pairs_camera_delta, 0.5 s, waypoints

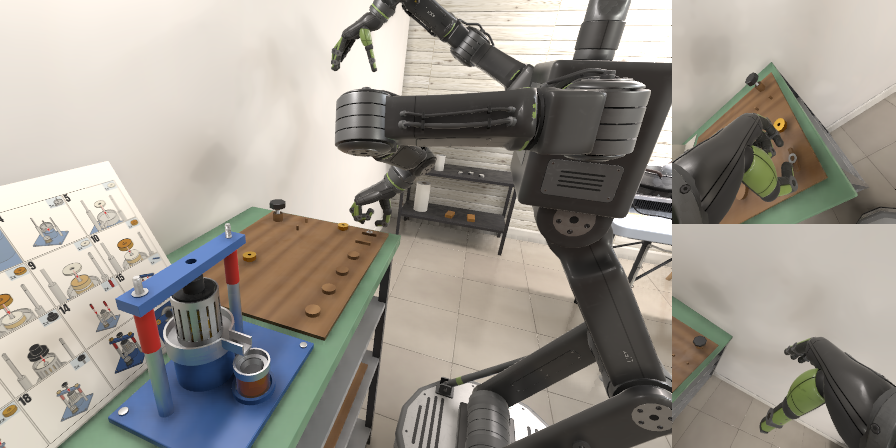R 51 -445 1002, -4 91 41, -93 -18 32, 96, tips 15 -12 123, 21 106 124, 4 106 125, -13 107 122, -28 104 102. L 87 6 930, -4 91 40, 93 18 -32, 14, tips 17 -26 107, 17 -67 108, 6 -44 74, -10 -40 66, -21 -39 60. Base. Camera 416, 4 -91 -41

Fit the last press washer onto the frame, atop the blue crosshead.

R: position x=+0 y=+0 z=+0 rotation rx=+0.1 ry=+0.0 rz=+0.0 | L: position x=+0 y=+22 z=+9 grip=+1 thumb thumb_x=+0 thumb_y=+0 thumb_z=+0 middle middle_x=+0 middle_y=+0 middle_z=+0 ring ring_x=+0 ring_y=+0 ring_z=+0 little little_x=+0 little_y=+0 little_z=+0 | base forward=+0 left=+0 turn_left=+0.0
